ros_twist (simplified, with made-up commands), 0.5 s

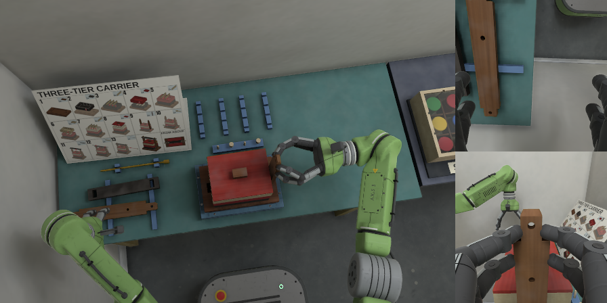R 483 -85 278, 1 100 0, 100 -1 2, 16, tips 19 -15 146, 18 17 146, -18 25 145, -18 -25 146. L 380 401 120, 0 0 -100, -100 -1 0, 126, tips 18 74 147, 18 -74 147, -18 -74 147, -18 74 147. Base. Camera 268 67 1235, 26 -3 -96, -14 -99 -1

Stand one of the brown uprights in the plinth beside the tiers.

right_twist: {linear: {x: 0.002, y: 0.002, z: 0.014}, angular: {x: 0.00, y: 0.00, z: 0.00}}
right_gripper: {position: 0.001}
right_thumb: {thumb_x: 0.001, thumb_y: 0.004, thumb_z: -0.002}
right_index: {index_x: 0.000, index_y: 0.000, index_z: 0.000}
right_middle: {middle_x: 0.000, middle_y: 0.001, middle_z: 0.003}
right_ring: {ring_x: 0.000, ring_y: 0.000, ring_z: 0.000}
left_twist: {linear: {x: 0.001, y: 0.000, z: 0.000}, angular: {x: 0.00, y: 0.00, z: 0.00}}
left_gripper: {position: 0.126}
left_thumb: {thumb_x: 0.000, thumb_y: 0.000, thumb_z: 0.000}
left_index: {index_x: 0.000, index_y: 0.000, index_z: 0.000}
left_middle: {middle_x: 0.000, middle_y: 0.000, middle_z: 0.000}
left_ring: {ring_x: 0.000, ring_y: 0.000, ring_z: 0.000}
cmd_vel: {linear: {x: 0.000, y: 0.000}, angular: {z: 0.000}}
